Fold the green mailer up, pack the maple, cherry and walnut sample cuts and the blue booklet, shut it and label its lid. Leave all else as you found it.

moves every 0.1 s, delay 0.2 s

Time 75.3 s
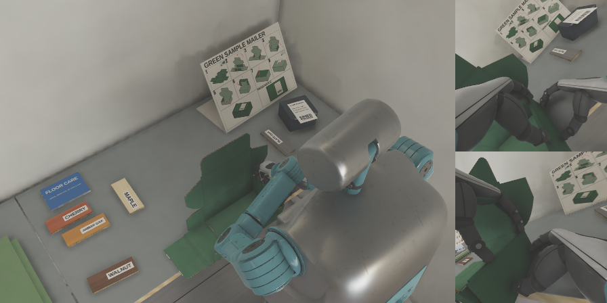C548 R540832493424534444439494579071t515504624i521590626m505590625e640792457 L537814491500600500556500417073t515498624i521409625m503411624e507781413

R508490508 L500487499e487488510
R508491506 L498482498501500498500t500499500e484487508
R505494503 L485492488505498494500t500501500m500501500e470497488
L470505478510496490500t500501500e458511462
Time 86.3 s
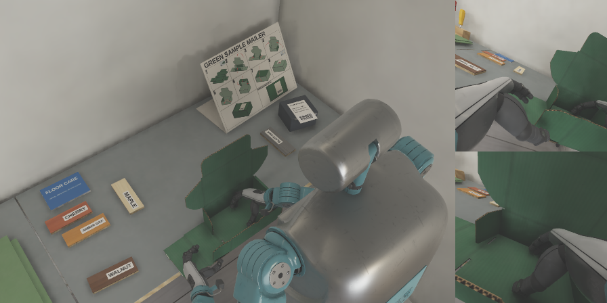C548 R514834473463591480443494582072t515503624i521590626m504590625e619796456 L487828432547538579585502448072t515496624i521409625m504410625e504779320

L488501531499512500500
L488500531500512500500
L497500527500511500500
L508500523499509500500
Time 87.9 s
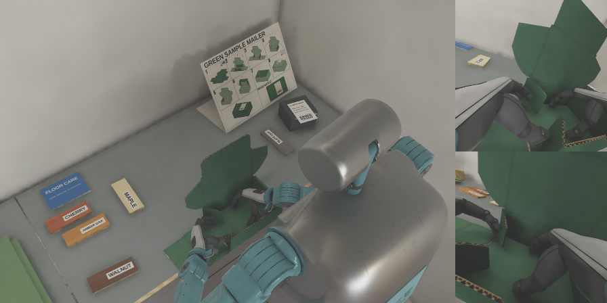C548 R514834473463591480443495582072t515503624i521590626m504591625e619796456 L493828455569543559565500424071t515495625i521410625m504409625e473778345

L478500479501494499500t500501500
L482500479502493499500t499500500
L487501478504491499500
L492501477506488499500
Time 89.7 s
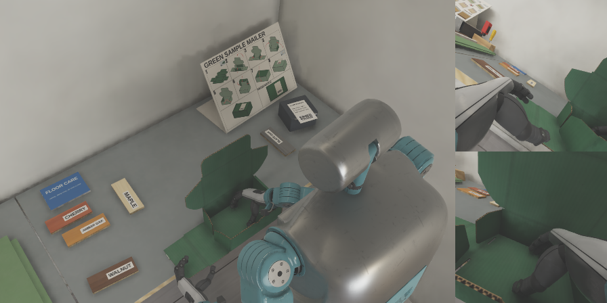C548 R514834473463591480443494582072t515503624i521590626m504590625e619796456 L479828423527521594595509470072t515497624i521410625m504410626e520782321

L491518490513492508500
L490520489515491509500
Rm499505501 L489519489514491509500
Rt497500501 L489518491513492509500
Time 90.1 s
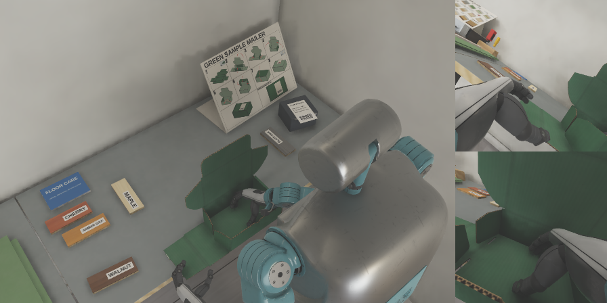C548 R514834473463591480443494582072t515503624i521590626m504590625e619796456 L477831420520512597596518478072t515497624i521410625m504410626e524786327

L488515497512494508500
L486510505509496507500
L484504512505498506500
Rt497500499 L482500518503499505500
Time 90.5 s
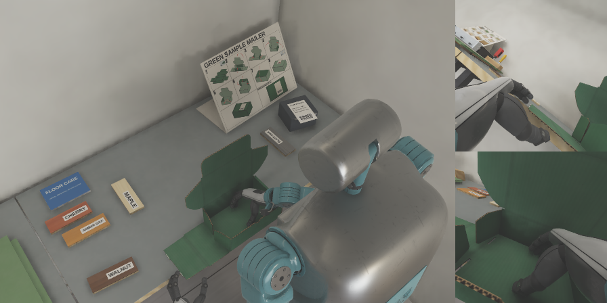C548 R514834473463591480443495582072t515503625i521590626m504590626e619796456 L472838416508494599594533494072t515497624i521410625m504410626e521794344

Rm499505500 L484494518501501501500
L491484512499502494500
L498476506497503489500
L501470507496504487500
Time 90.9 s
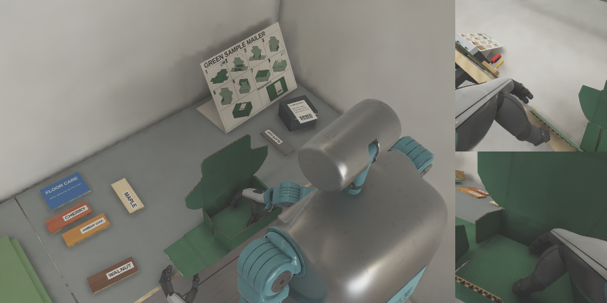C548 R514834474463591480443495582072t515503625i521590626m504590625e619796456 L465837422507488599592539498072t515497624i521410625m504410626e513797354

L503468511495504488500
L506468514495505490500
L508470517494505492500t502499500
L509473521494505494500
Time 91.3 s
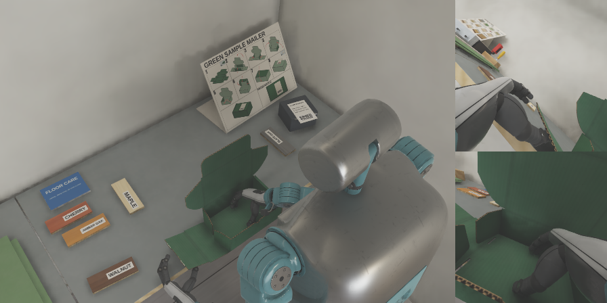C548 R514834473463591480443495582072t515503624i521590626m504591625e619796456 L466826426511493599597523491073t514497624i521410625m504410626e521792339

L511476523494506495500
Rt497499500m498504500 L512479524494507496500t503500500
L514482525493508496500
L514487524493508494500t502500501
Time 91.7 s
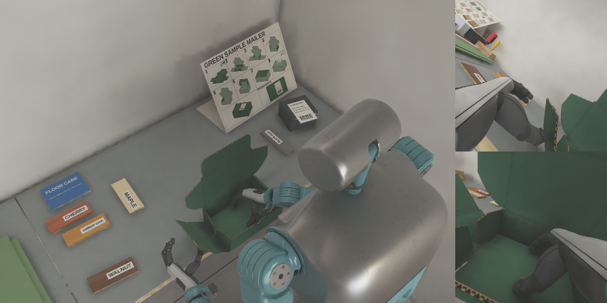C548 R514834473463591480443495582072t515503624i521590626m504591625e619796456 L470815434519500598597513481072t514496624i521410625m504410626e521788331

L514491522492507491500
L513496520491505488500
L513500517489504486500
Rm499504501 L513502516489504485500
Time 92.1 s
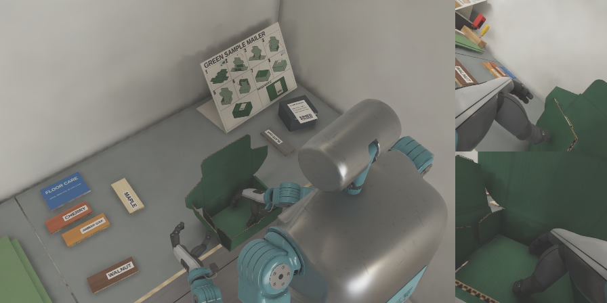C548 R514834473463591480443495582072t515503624i521590626m504591625e619796456 L477809443530508595595501470072t516496625i521410625m504410626e514787328

L512502515488503485500
L510504514486503489500e476498506
Rm499504501 L509506512485504493500t500501499
L508507511485504495500
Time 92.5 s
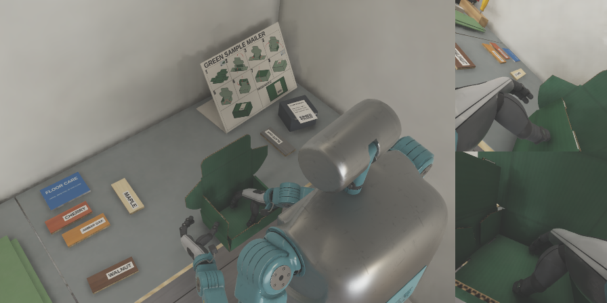C548 R514834473463591480443494582072t515503624i521590626m504591625e619796456 L483809449538516591591476467071t516496625i521410625m504410626e506786329

L508508511485504495500t499501499
L508508511486505495500
L506510510489504496500t498500500
L503512510493503496500
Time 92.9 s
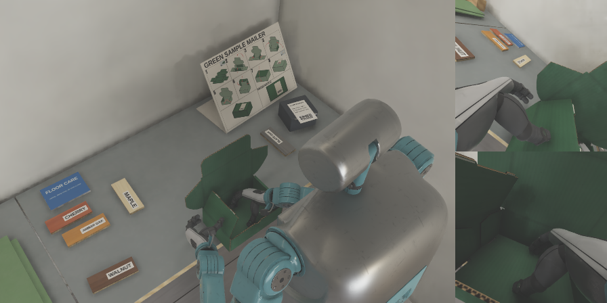C548 R514834473463591480443494582072t515503624i521590626m504591625e619796456 L487812453545531584587461468073t517497624i521410625m504410626e496786334

L500514510496503496500
L498514509498503497500t498497500
L497514507500504499500
L498512504504505503500t497495501
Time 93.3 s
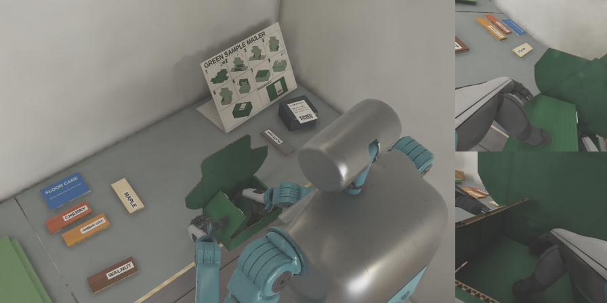C548 R514834473463591480443494582072t515503624i521590626m504591625e619796456 L489817457551537577582452468075t516500624i521410625m504410626e490786339

Rm499504500 L498509501506505505500t497495501
Rt497500501 L498506499504503504500t496494501
hold
Lt495495500
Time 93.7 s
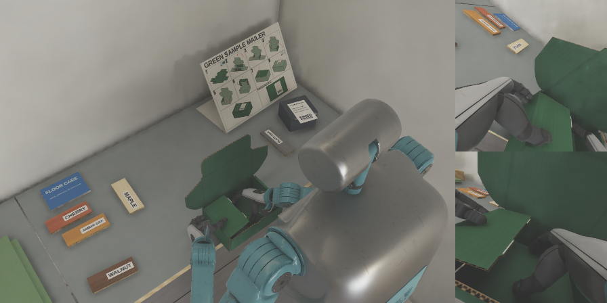C548 R514834473463591480443494582072t515503624i521590626m504590625e619796456 L489821459556535575580455461074t517499624i521410625m504410626e486785341

Lt494495500
hold
Rt497499499m499503500 Li500501501
Lt495495499
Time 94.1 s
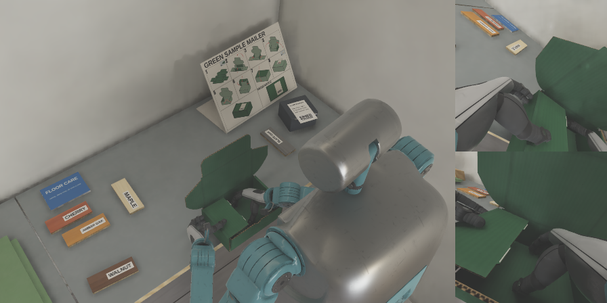C548 R514834473463591480443495582072t515504625i521590626m504591625e619796456 L489821458556535575581456460073t516497625i521409625m504410626e486785340

R501502499 Li500502500
R501485498
R499466498 Lt495496500
R499456498t501499500m500498500 L501501500500501501500
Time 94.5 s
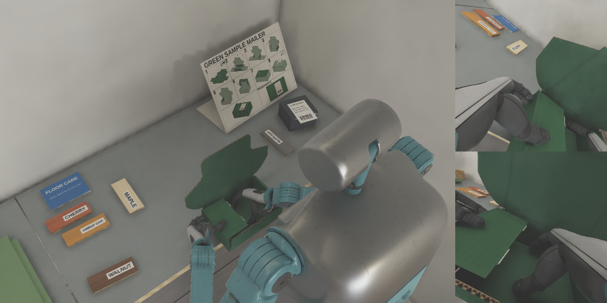C548 R514834473464591480443495582072t515504625i521590626m504592625e619796456 L489821458556535575581456460072t516496624i521409626m504410626e487785340

R495459495499500501500t502500500m501497500e489499507
R489466492497500502500t502500500e485497514 L500501500
R484478488495500503500e484495518
R480491484494500504500t501500500e485495515
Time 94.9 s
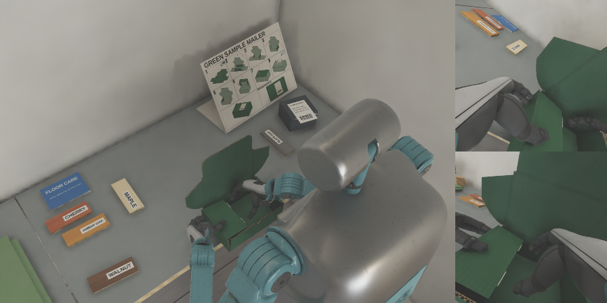C548 R513819472463591480443495582073t514503624i521590626m504592625e616796457 L489821458556535575581457460071t514495624i521409625m504410626e486785341

R483502487495500504500e490498506 Lt497498500
R491510493
R497510497499499501500 Li500502501
R500505499
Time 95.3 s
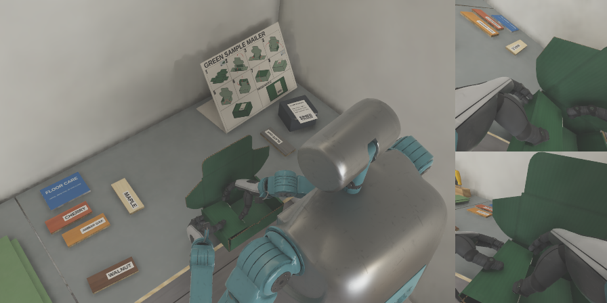C548 R506813466459587474444498583072t515503624i521590626m504591625e610795463 L489821458556535575581456460071t514496624i521409625m504410626e486785341

Lt498498500
Li500502500
Lt498499500
hold
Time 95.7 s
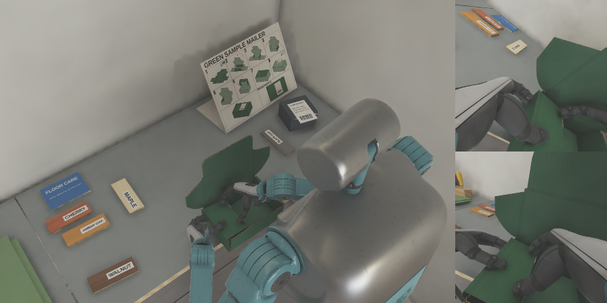C548 R505816466458587473443498582072t515503624i521590626m504591625e610795462 L489821458556535575581457460071t514496624i521410626m504410626e486785340

R499505500
R499512500
R499517499
R498519498
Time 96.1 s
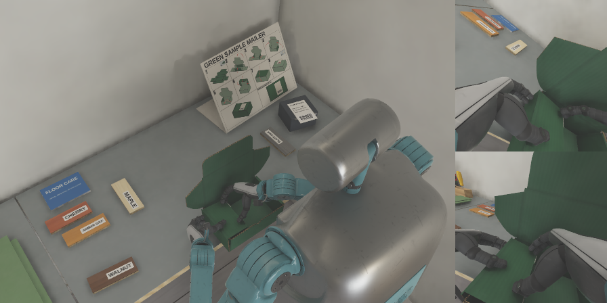C548 R505816466458587473443498582072t515503624i521590626m504591625e610795462 L489821458556535575581457460071t515496624i521410626m504410626e486785341

R496519497
R495518496 Lt501500500i500500499
R496514496t498500500 L499499500499502495500t502501500i500499500
L497497499498504488500
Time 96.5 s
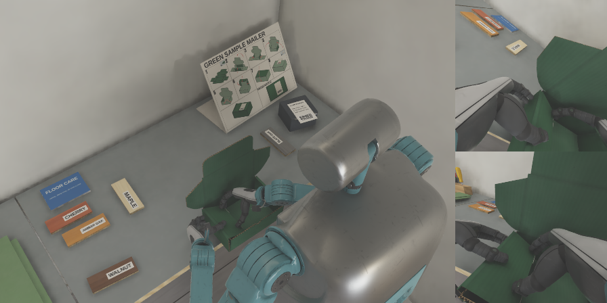C548 R504823465458587473443498582072t516503624i521590626m504591625e611796460 L489821458556535575581457460070t513495624i521411626m504410626e486785340

R499502500 L495497499497506485500i500499500
L495497498497508485500t501501500
L496498498498511488500e454465515
L494499498499511492500e459465518
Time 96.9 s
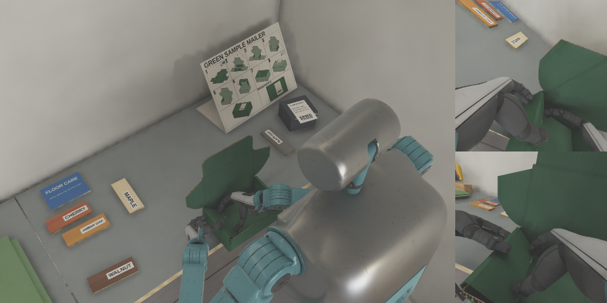C548 R503827464458587473443498582072t515503624i521590626m504591625e610796459 L489820458564529571572445457071t514496624i521410626m504410626e477779342

L492500498499511495500e471473516
Rt500501500 L492501498500513497500e489491511
L494501499502516497500e504509509
L495500499503519497500e509515512
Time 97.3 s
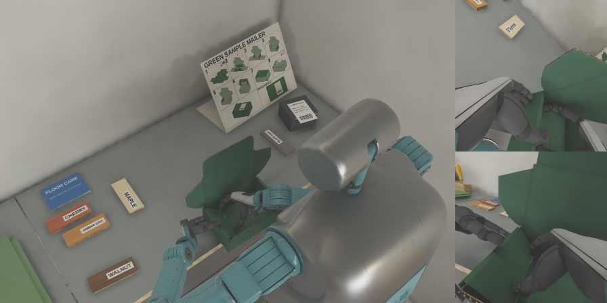C548 R503827464458587473443498582073t515503624i521590626m504591625e610796459 L487820457578521559557436449072t515497624i521410625m504410626e461766349

L495499499503520497500
L495500499504518499500
L496502499506515501500
L498503498508512504500
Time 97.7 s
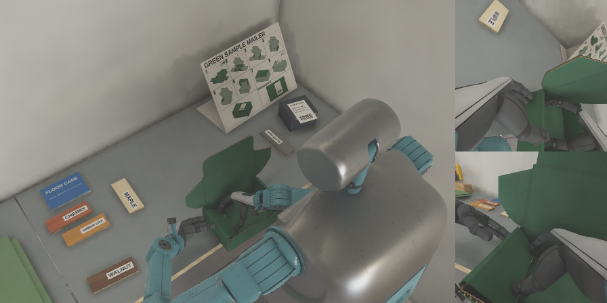C548 R503827464458587473443498582072t515503624i521590626m504591625e610796459 L484820455591516538539436434072t515497624i521410625m504410626e463771354

L500505498510508506500
Ri499500500 L502507497512504509500
Rt501501500 L504508496514501511500
L505508496515500511500
